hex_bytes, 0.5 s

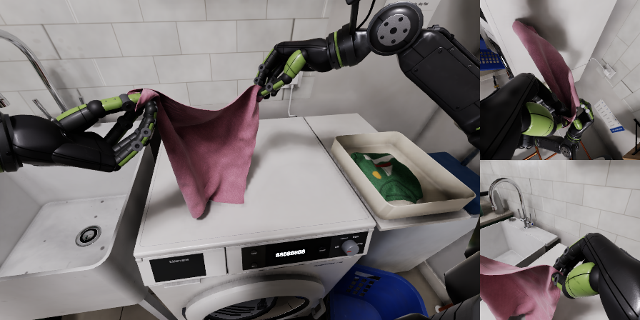R 45 179 410, -64 75 -19, -48 -19 86, 0, tips 15 44 122, 21 55 125, 4 54 124, -12 51 122, -28 53 109. L -141 138 273, 70 -30 65, -19 -95 -23, 0, tips 11 -40 125, 21 -50 125, 4 -51 127, -13 -47 122, -28 -49 110. Base. Head -18 42. Camera 1317, 0 67 74, 100 0 0

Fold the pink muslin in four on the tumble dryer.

7FE804801800800800FFF80080080080080080080080080080080080080080080097F88D8268047DFADDFFF800800800800800800800800800800800800800800800800800800800800
